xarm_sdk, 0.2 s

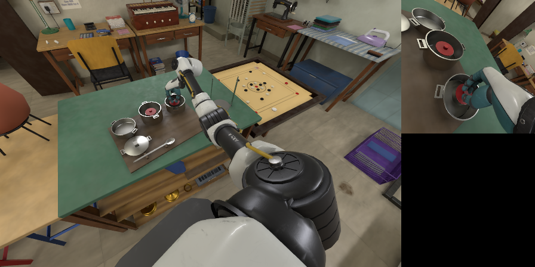R 628 -407 58, 1 -1 -100, 84 54 0, 5, tips 16 36 124, 24 55 125, 6 58 125, -10 42 56, -22 42 51. Base. Camera 70 -58 586, 43 -44 -79, -69 -73 3
arm.set_servo_cartesian([627.5, -406.5, 57.9, -180.0, 0.7, 122.5])
arm.set_gripper_position(44)
arm.move_thumb(15.7, 36.5, 124.0)
arm.move_index(24.2, 55.3, 124.9)
arm.move_middle(6.3, 57.5, 125.2)
arm.move_ring(-10.0, 42.1, 56.2)
arm.move_little(-21.9, 41.7, 50.6)
base.move(0.0, 0.0, 0.0)

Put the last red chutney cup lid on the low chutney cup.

arm.set_servo_cartesian([620.5, -405.4, 58.3, -179.9, 0.6, 122.5])
arm.set_gripper_position(0)
arm.move_thumb(16.2, 47.4, 119.6)
arm.move_index(22.7, 50.7, 123.2)
arm.move_middle(5.9, 50.7, 122.2)
arm.move_ring(-10.5, 41.6, 56.9)
arm.move_little(-21.4, 41.3, 50.8)
base.move(-0.1, 0.0, 0.0)
